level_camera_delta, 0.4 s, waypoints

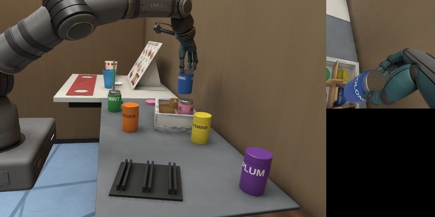R 88 98 816, 0 100 -1, 58 1 81, 38, tips 13 13 105, 18 63 106, 3 64 105. Base. Camera 293, 2 29 96, 100 -7 0

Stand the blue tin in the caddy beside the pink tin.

R500556499500500500485t502518497i500490498m500494499 B500500500
